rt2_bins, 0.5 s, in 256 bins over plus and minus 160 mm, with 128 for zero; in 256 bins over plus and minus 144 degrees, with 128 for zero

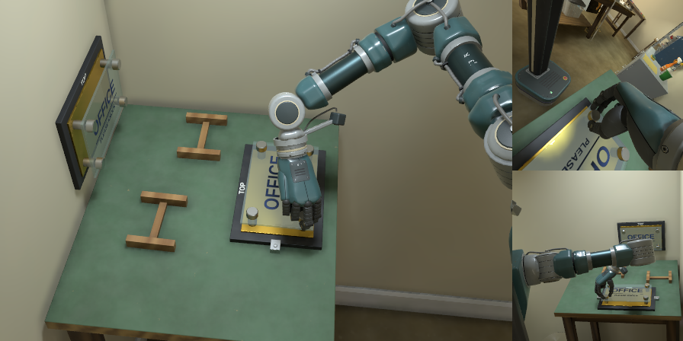R 320 -378 910, 0 1 -100, -6 100 1, 20, tips 15 27 125, 25 61 126, 6 62 126, -10 40 66, -22 39 59. Base. Camera 597 399 1919, -15 -67 -73, -98 21 1

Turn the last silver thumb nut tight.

0 128 128 127 128 128 99 249 130 143 124 127 122 126 128 124 126 128 128 126 129 128 126 128 128 128
